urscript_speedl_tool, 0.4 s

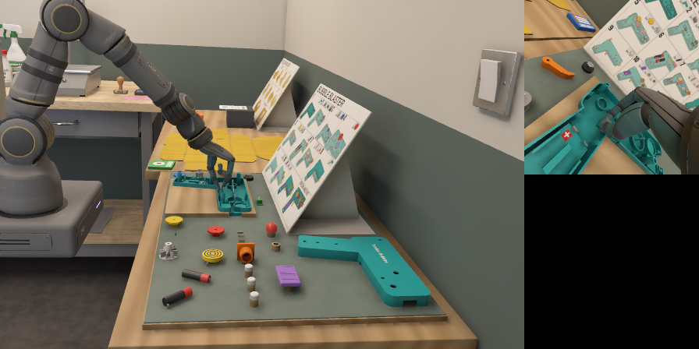R -84 406 1191, 0 100 0, 99 0 12, 0, tips 13 30 104, 13 47 105, 5 37 53. Base. Camera 442, 2 30 95, 100 -5 0

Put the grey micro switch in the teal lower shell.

speedl(in_tool([-0.001, -0.001, 0.006, 0.00, 0.00, 0.00]), a=5)
rq_move(250)
set_thumb([0.000, -0.029, 0.007])
set_index([-0.005, 0.035, 0.012])
set_middle([0.000, 0.000, 0.000])
set_base([0.000, 0.000, 0.000])
